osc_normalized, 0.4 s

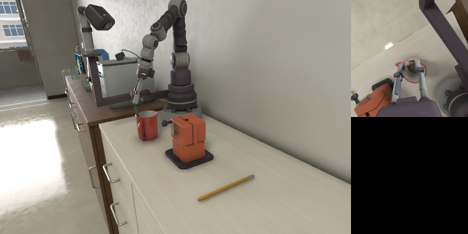R 96 -233 154, -8 -34 -94, -97 24 0, 24. Camera 822 -458 357, -83 43 -35, 47 88 -5

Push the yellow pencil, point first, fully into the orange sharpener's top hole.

[0.271, 0.107, 0.277, -0.050, -0.029, 0.218, 0.47]
